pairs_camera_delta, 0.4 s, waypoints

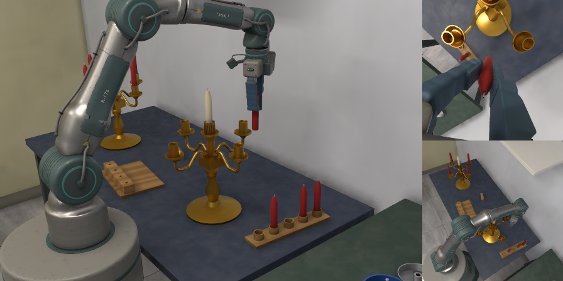R 133 -102 1486, 3 93 37, 34 -36 87, 19. Base. Camera 841, -5 -92 -39

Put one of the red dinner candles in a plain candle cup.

position x=-19 y=-43 z=+57 rotation rx=+0.1 ry=-0.2 rz=+0.6 grip=-19
